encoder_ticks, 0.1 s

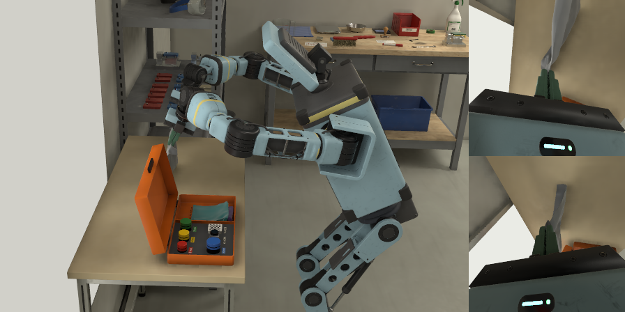R joints 133 33 -97 83 -81 64 -45, 646 -128 185, 35 33 -88, -92 -2 -38, 2. L joints 128 20 -87 81 -96 76 -29, 637 46 184, 38 -19 -90, -92 -2 -39, 2. Torso joints 392. Base. Camera 379 2057 1052, 1 -91 -41, -100 -3 3
3563,2428,942,2997,1124,2779,1537,2,3500,2278,1054,2966,950,2915,1718,2,392,0,0,2048

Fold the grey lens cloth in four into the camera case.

3557,2466,929,3090,1087,2754,1597,2,3486,2305,1041,3050,924,2909,1780,2,392,0,0,2048
